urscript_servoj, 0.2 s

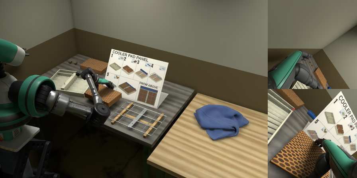R joints 39 53 -36 112 27 -88 50, 526 -299 888, -5 -15 -99, 96 -28 0, 96, tips 16 -25 116, 21 120 116, 4 119 118, -13 118 115, -28 109 99. L joints 7 23 9 139 23 -59 100, 519 224 1108, 71 -69 -12, -68 -72 13, 96, tips 15 12 123, 21 -106 124, 4 -106 125, -13 -107 122, -28 -104 102. Torso joints 251. Base. Camera -832 -964 1923, 79 26 -56, 31 -95 -1
servoj([0.6867, 0.9185, -0.6274, 1.9546, 0.4745, -1.5328, 0.8759]) # right
rq_move(0) # right
set_thumb([0.016, -0.025, 0.116]) # right
set_index([0.021, 0.120, 0.116]) # right
set_middle([0.004, 0.119, 0.118]) # right
set_ring([-0.013, 0.118, 0.115]) # right
set_little([-0.028, 0.109, 0.099]) # right
servoj([0.1292, 0.3940, 0.1570, 2.4328, 0.3963, -1.0291, 1.7417]) # left
rq_move(0) # left
set_thumb([0.015, 0.012, 0.123]) # left
set_index([0.021, -0.106, 0.124]) # left
set_middle([0.004, -0.106, 0.125]) # left
set_ring([-0.013, -0.107, 0.122]) # left
set_little([-0.028, -0.104, 0.102]) # left
set_torso([0.251])
set_base([0.000, 0.000, 0.0000])

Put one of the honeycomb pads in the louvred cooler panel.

servoj([0.7225, 0.9186, -0.6072, 1.9701, 0.5059, -1.5821, 0.8553]) # right
set_thumb([0.012, -0.013, 0.121]) # right
set_index([0.021, 0.107, 0.121]) # right
set_middle([0.004, 0.111, 0.120]) # right
set_ring([-0.012, 0.109, 0.119]) # right
